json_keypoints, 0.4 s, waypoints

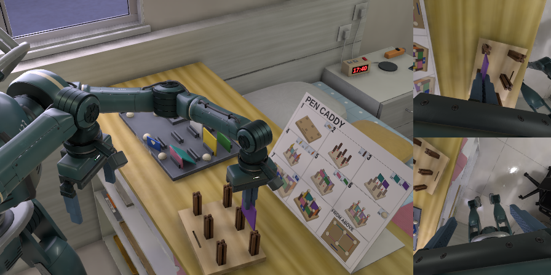R 352 -27 332, 0 0 -100, 0 -100 0, 110. L 595 245 151, 0 0 -100, -75 -66 0, 3. Base. Camera 799 -563 980, -29 74 -60, 93 37 1
{"right": {"points": [351.5, -27.5, 451.8, 351.6, 37.6, 331.8, 351.5, -92.4, 331.7]}, "left": {"points": [595.4, 244.8, 270.6, 586.8, 237.3, 150.6, 604.0, 252.5, 150.6]}, "base": [0.0, 0.0, 0.000]}

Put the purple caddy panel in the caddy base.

{"right": {"points": [351.5, -27.4, 451.8, 351.6, 37.7, 331.8, 351.5, -92.3, 331.7]}, "left": {"points": [595.6, 244.5, 235.3, 588.1, 237.8, 115.3, 603.1, 251.1, 115.3]}, "base": [-0.1, 0.0, 0.000]}
